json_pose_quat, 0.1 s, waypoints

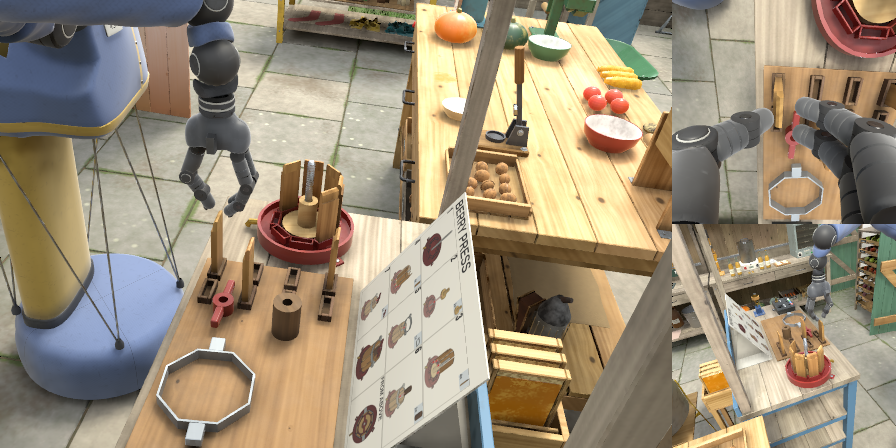R 523 -569 1037, 3 -1 -100, 100 -4 3, 20, tips 0 -22 177, 15 20 178, -15 20 178. Base. Camera 729 -1518 1689, 1 82 -58, 99 6 10
{"arm": {"position": [0.523, -0.569, 1.037], "rotation": [0.012, 0.723, 0.691, 0.009], "gripper": 0.020, "thumb": [0.000, -0.022, 0.177], "index": [0.015, 0.020, 0.178], "middle": [-0.015, 0.020, 0.178]}, "base": [0.000, 0.000, 0.000]}

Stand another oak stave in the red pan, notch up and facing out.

{"arm": {"position": [0.523, -0.570, 1.037], "rotation": [0.012, 0.720, 0.694, 0.009], "gripper": 0.019}}
